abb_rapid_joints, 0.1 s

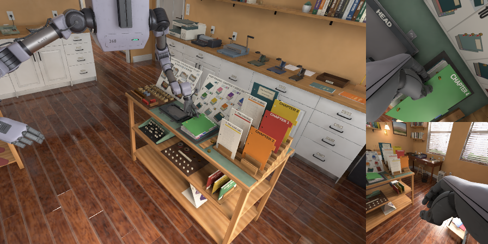R joints 5 65 80 117 -78 -41, 420 -481 308, -19 50 -85, 81 57 15, 14, tips 15 32 124, 22 61 125, 5 61 125, -11 40 66, -27 38 60. L joints -41 21 105 4 -40 -157, 251 430 57, 87 16 -46, 46 3 89, 0, tips 15 -41 123, 21 -55 125, 5 -54 126, -12 -43 56, -28 -40 51. Torso joints 628. Base. Camera 1236 -381 867, -68 48 -56, 53 85 8
T_ROB_R: MoveAbsJ [5.2,64.8,80.2,117.3,-77.7,-41.1], vmax, fine, tool0;
T_ROB_R: g_MoveTo 13.7;
T_ROB_R: Set_thumb [15.0,32.4,124.0];
T_ROB_R: Set_index [21.7,61.3,125.5];
T_ROB_R: Set_middle [5.0,61.0,125.1];
T_ROB_R: Set_ring [-11.3,40.3,66.1];
T_ROB_R: Set_little [-27.1,38.0,59.5];
T_ROB_L: MoveAbsJ [-40.6,20.8,105.4,3.6,-40.4,-156.7], vmax, fine, tool0;
T_ROB_L: g_MoveTo 0.0;
T_ROB_L: Set_thumb [15.1,-40.7,123.3];
T_ROB_L: Set_index [21.2,-55.3,125.0];
T_ROB_L: Set_middle [5.0,-54.4,125.6];
T_ROB_L: Set_ring [-11.8,-42.6,56.0];
T_ROB_L: Set_little [-27.8,-40.4,50.7];
Set_torso [627.8];
Set_base [0.0,0.0,0.0];

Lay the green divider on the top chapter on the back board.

T_ROB_R: g_MoveTo 14.0;
T_ROB_R: Set_thumb [15.0,32.5,124.0];
T_ROB_R: Set_index [21.9,61.3,125.2];
T_ROB_R: Set_middle [5.0,60.8,124.7];
T_ROB_R: Set_ring [-11.4,40.3,66.2];
T_ROB_R: Set_little [-27.4,38.0,59.6];
T_ROB_L: MoveAbsJ [-40.6,20.9,105.4,3.6,-40.5,-156.7], vmax, fine, tool0;
T_ROB_L: g_MoveTo 4.8;
T_ROB_L: Set_thumb [15.1,-36.7,123.3];
T_ROB_L: Set_index [21.2,-59.3,124.0];
T_ROB_L: Set_middle [5.0,-58.4,124.5];
T_ROB_L: Set_ring [-11.6,-42.7,55.9];
T_ROB_L: Set_little [-27.6,-40.5,50.6];
Set_base [0.1,0.0,0.0];
